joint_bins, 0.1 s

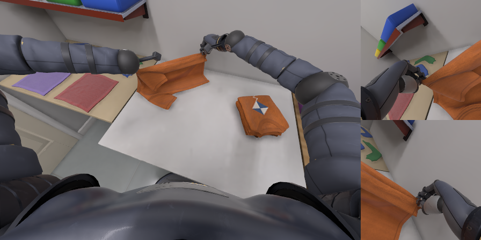R joints 81 28 -83 67 59 -31 26, 775 -103 161, 37 16 -92, 83 39 40, 0, tips 19 49 121, 23 59 126, 4 54 125, -12 49 122, -28 51 109. L joints 107 43 -118 112 37 -79 106, 614 236 162, 30 14 -94, -86 -39 -33, 0, tips 13 -59 116, 25 -55 125, 3 -53 124, -12 -50 122, -28 -52 110. Torso joints 669. Camera 118 2 544, 51 2 -86, 4 -100 0

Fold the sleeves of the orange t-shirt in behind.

122 131 132 132 113 134 137 0 128 128 128 128 128 128 128 128 128 128 128 128 128 128 128 126 127 126 131 119 124 133 0 128 128 128 128 128 128 128 128 128 128 128 128 128 128 128 128
